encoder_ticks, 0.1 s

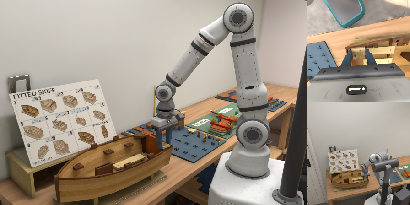R joints -4 8 137 -2 35 30, 392 20 161, -1 -2 -100, 41 91 -2, 39. Torso joints 528. Camera 46 1097 698, 33 -89 -30, -93 -36 4
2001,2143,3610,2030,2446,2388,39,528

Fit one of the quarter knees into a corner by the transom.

2001,2145,3613,2031,2443,2387,29,528
